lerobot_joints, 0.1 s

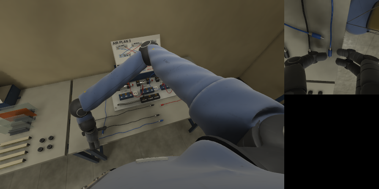R joints 76 1 -111 112 -66 -24 16, 432 216 12, 0 15 -99, -100 -2 0, 24, tips 0 -24 158, 15 23 160, -15 23 160. Torso joints 884. Base. Head -16 53. Camera 128 -23 829, 57 -17 -80, -28 -96 0
{"j1.pos": 75.9, "j2.pos": 0.9, "j3.pos": -111.2, "j4.pos": 111.7, "j5.pos": -66.2, "j6.pos": -24.0, "j7.pos": 16.1, "grip.pos": 16, "thumb_x.pos": 0.0, "thumb_y.pos": -23.8, "thumb_z.pos": 158.4, "index_x.pos": 15.2, "index_y.pos": 22.7, "index_z.pos": 160.1, "middle_x.pos": -15.2, "middle_y.pos": 22.6, "middle_z.pos": 160.0, "t1.pos": 883.8, "forward.pos": 0.0, "left.pos": 0.0, "turn_left.pos": 0.0, "pan.pos": -16.5, "tilt.pos": 53.2}

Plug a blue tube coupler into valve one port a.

{"j1.pos": 75.6, "j2.pos": 1.1, "j3.pos": -111.6, "j4.pos": 111.6, "j5.pos": -66.0, "j6.pos": -24.8, "j7.pos": 16.3, "grip.pos": 16, "thumb_x.pos": 0.0, "thumb_y.pos": -24.2, "thumb_z.pos": 158.4, "index_x.pos": 15.2, "index_y.pos": 22.5, "index_z.pos": 160.0, "middle_x.pos": -15.2, "middle_y.pos": 23.4, "middle_z.pos": 160.6, "t1.pos": 883.8, "forward.pos": 0.1, "left.pos": 0.0, "turn_left.pos": 0.0, "pan.pos": -16.4, "tilt.pos": 53.2}
